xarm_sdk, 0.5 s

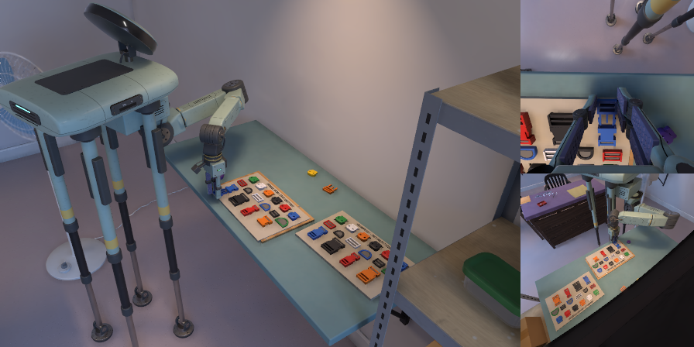R 234 -296 30, 0 0 -100, 32 95 0, 32. Base. Camera -766 -1286 1042, 66 51 -55, 61 -79 0
arm.set_servo_cartesian([234.5, -295.6, 29.8, -179.9, 0.0, 161.1])
arm.set_gripper_position(226)
base.move(0.0, 0.0, 0.0)

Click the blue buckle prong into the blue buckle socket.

arm.set_servo_cartesian([243.4, -299.0, 28.7, -179.8, 0.0, 161.1])
arm.set_gripper_position(3)
